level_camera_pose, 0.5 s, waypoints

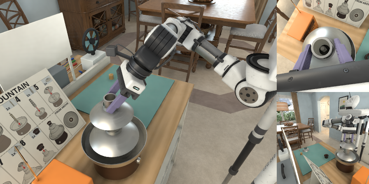R -81 359 407, -61 78 -13, -20 0 98, 50. Base. Camera 654, 0 62 79, 100 0 0
R480590352439578487480500598050 B500500500

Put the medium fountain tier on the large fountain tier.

R480592352439578487480500598036
